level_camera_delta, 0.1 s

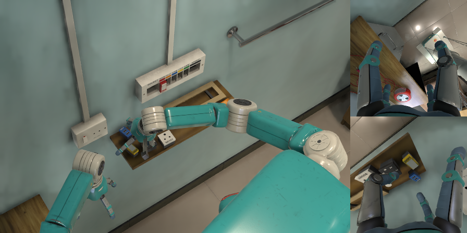R -56 1333 872, -24 91 35, -70 -41 59, 56, tips 0 -35 123, 95 0 110, 0 35 123, -96 0 109. L -172 1321 627, 0 100 0, 68 0 73, 126, tips 0 73 123, 73 0 123, 0 -73 123, -73 0 123. Base. Camera 1431, 4 81 58, 100 -5 0

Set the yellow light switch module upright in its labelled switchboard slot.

R484524492478495482500t500500500i502500498m500501500r500500500 L500500500
